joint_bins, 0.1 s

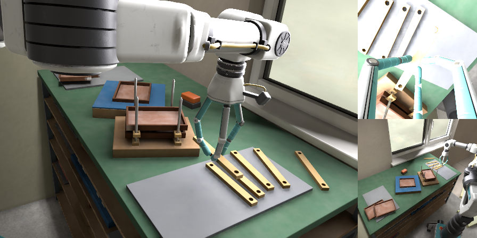R joints 78 115 -81 90 -82 84 13, 256 -679 901, 0 3 -100, -79 61 1, 20, tips 0 -19 199, 11 9 198, -11 9 198. Torso joints 299. Base. Camera -362 -807 1290, 84 31 -44, 38 -92 8

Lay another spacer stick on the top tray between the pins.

140 127 128 130 122 137 134 7 128 128 128 128 128 128 128 128 128 128 128 128 128
